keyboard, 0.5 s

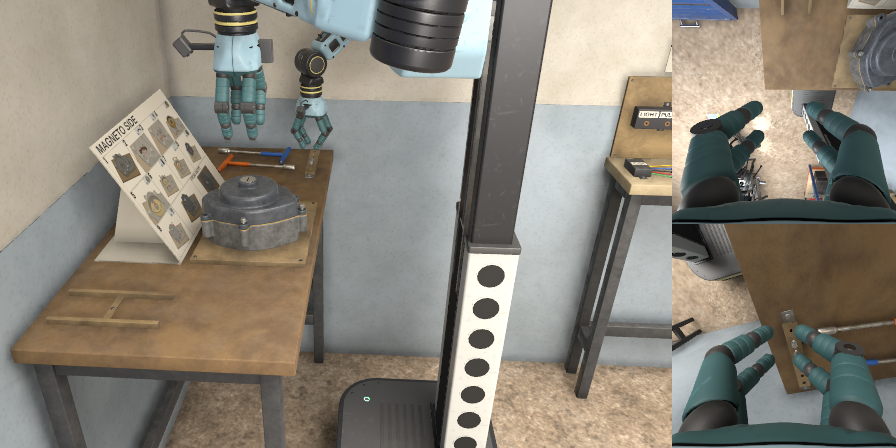R -64 578 1555, 0 100 -1, -95 0 30, 21, tips 18 -19 131, 19 19 131, -19 18 131, -19 -18 131. L -137 287 853, 0 100 1, 6 -1 100, 44, tips 19 31 131, 19 -30 131, -19 -31 131, -19 30 131. Base. Camera 1520, 0 47 88, 100 0 0

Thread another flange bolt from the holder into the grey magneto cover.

R> a3 f27 w64 q10 x1
